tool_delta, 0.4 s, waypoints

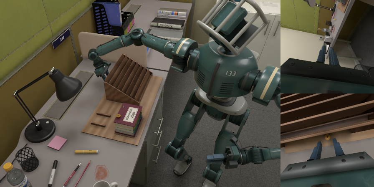R -227 966 1205, 38 92 -12, -28 -1 -96, 36. L 293 917 571, -100 8 -2, 8 100 0, 13. Base. Camera 1047, -1 67 74, 100 2 0

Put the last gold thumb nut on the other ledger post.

R498500561499503501500 L500500500 B500500500
